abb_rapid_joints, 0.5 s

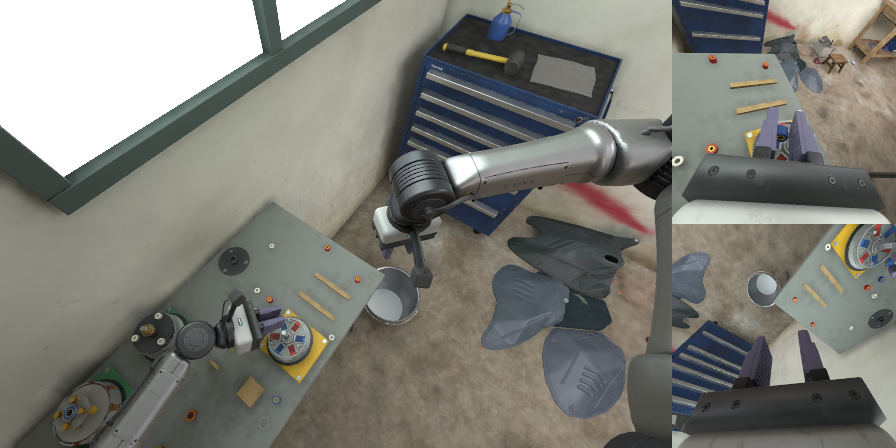R joints 99 56 -106 129 -92 80 -98, 399 -231 348, 0 0 -100, 16 99 0, 35. L joints 27 34 -57 94 104 -44 113, 426 34 136, -2 -92 -39, -99 -3 14, 17. Torso joints 491. Base. Head -24 59. Camera 222 -28 825, 47 -21 -85, -41 -91 0
T_ROB_R: MoveAbsJ [98.9,55.9,-105.9,129.1,-91.7,80.0,-97.9], vmax, fine, tool0;
T_ROB_R: g_MoveTo 35.1;
T_ROB_L: MoveAbsJ [26.7,33.6,-57.4,94.4,104.3,-44.4,113.0], vmax, fine, tool0;
T_ROB_L: g_MoveTo 17.2;
Set_torso [490.6];
Set_base [0.0,0.0,0.0];
Set_head [-24.0,58.7];

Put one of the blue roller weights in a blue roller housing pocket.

T_ROB_L: MoveAbsJ [23.7,30.6,-56.0,88.1,106.7,-44.9,105.3], vmax, fine, tool0;
T_ROB_L: g_MoveTo 15.7;
Set_base [-0.1,-0.1,0.0];
